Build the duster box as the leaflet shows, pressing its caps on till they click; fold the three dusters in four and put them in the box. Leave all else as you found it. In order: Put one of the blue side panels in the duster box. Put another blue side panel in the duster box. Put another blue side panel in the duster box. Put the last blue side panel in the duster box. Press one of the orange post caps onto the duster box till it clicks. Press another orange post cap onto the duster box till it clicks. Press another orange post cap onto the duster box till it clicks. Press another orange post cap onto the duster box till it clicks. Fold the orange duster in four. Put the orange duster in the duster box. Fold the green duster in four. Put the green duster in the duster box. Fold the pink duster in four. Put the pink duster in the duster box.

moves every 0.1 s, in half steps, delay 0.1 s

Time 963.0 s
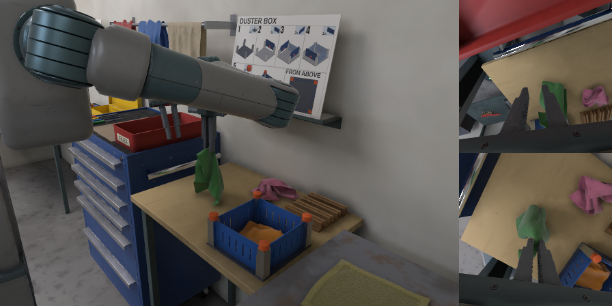C522 R484604511500600500591500458009e525547437 L448605548521591463586500550027e357514592

hold
hold
hold
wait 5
R501494494500502500500 L502494492499498498500
R503488493500508500500 L507490485497498495500
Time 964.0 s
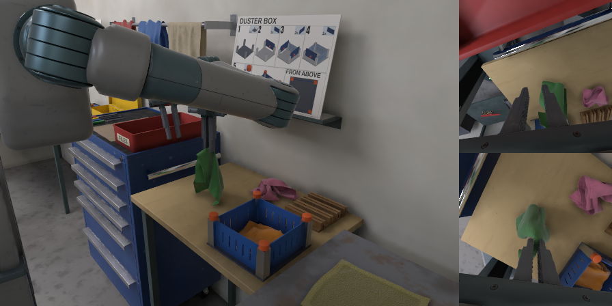C522 R484604511500600500591500458009e525547437 L448605548521591463586500550027e357514592

R508480490500516500500 L513482477491496494500
R511470488500526500500e513476491 L519476468487494492503
R516462484500534500500e517468489 L527468458483492490500
R519454482500540500500e519454489 L531462450481490486500
R521450481500542500500e520456486 L533460446478490486500
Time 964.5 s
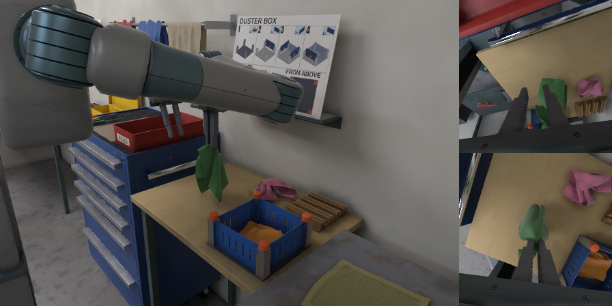C522 R486599509500600500583500444009e527544436 L452601542527586457584500554030e356515592

R520450479500544500500e522448483 L535462445477490484500
R520452479500544500500 L535466442477490484500
R521454481500544500500 L537472441479490483503
R521458478500544500500e515464483 L539482440479490483500
R521460478500544500500e516452481 L542486437478490481500
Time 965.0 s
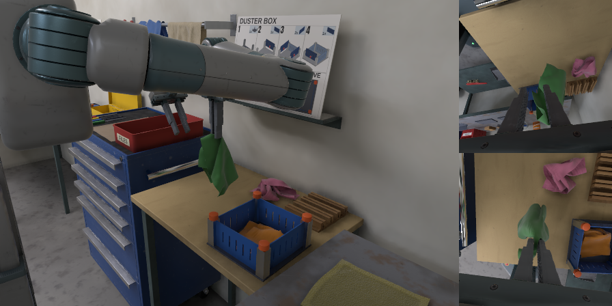C522 R490589505500600500561500421009e531535432 L460595531540575447580500560033e356517592

R521460478500544500500e517452479 L541490436478490481500
R521462478500544500500e516460477 L539492437478490481500
R518464480500540500500e513474479 L538494442479490483500
R516468481500536500500 L534494447483492485500
R513476487500526500500 L526494460488494489500
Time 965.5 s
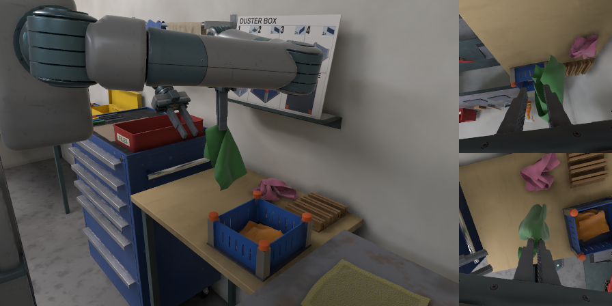C522 R495582502500600500534500406008e534526428 L468593519552560440576500565033e359523592

R509482489500518500500 L518496470492496491500
R504488492500510500500 L509496482
L502498489
hold
hold
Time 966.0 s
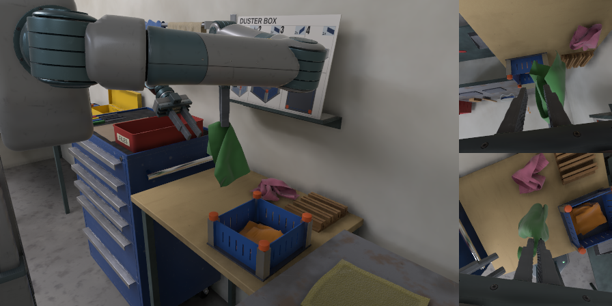C522 R496579500500600500523500403008e535524426 L471593515556555438574500567033e362526592

hold
hold
hold
hold
hold
